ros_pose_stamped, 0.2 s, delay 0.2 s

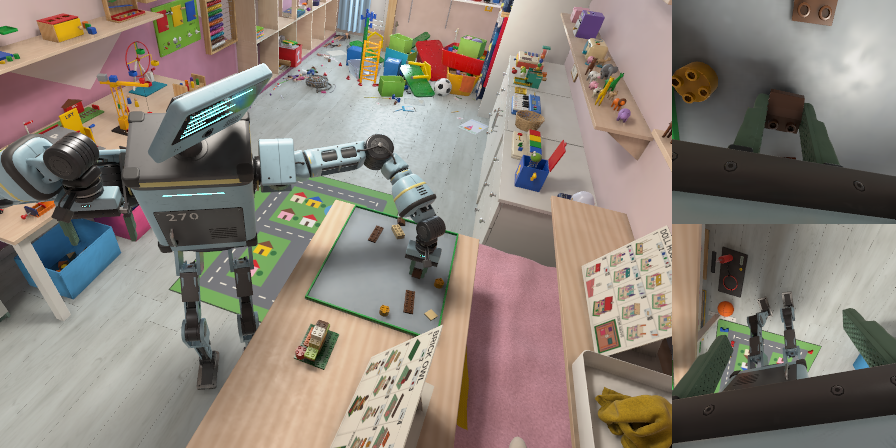R 400 -164 425, 0 0 -100, 0 -100 0, 110. L 251 716 31, -1 0 -100, -50 -87 1, 31. Base. Camera 1150 167 1081, -73 19 -65, 19 98 8
right_pose: {position: {x: 0.3999, y: -0.1635, z: 0.4253}, orientation: {x: -1.000, y: 0.000, z: -0.001, w: 0.000}}
right_gripper: {position: 0.1100}
left_pose: {position: {x: 0.2514, y: 0.7156, z: 0.0310}, orientation: {x: 0.966, y: -0.258, z: -0.005, w: 0.002}}
left_gripper: {position: 0.0308}
base: {forward: 0.0000, left: 0.0000, turn_left: 0.000}

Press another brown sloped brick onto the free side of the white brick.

right_pose: {position: {x: 0.3996, y: -0.1639, z: 0.4254}, orientation: {x: -1.000, y: 0.000, z: -0.001, w: 0.001}}
left_pose: {position: {x: 0.2746, y: 0.6781, z: 0.0801}, orientation: {x: 0.966, y: -0.258, z: -0.005, w: 0.002}}
left_gripper: {position: 0.0000}
base: {forward: 0.0002, left: 0.0000, turn_left: 0.000}
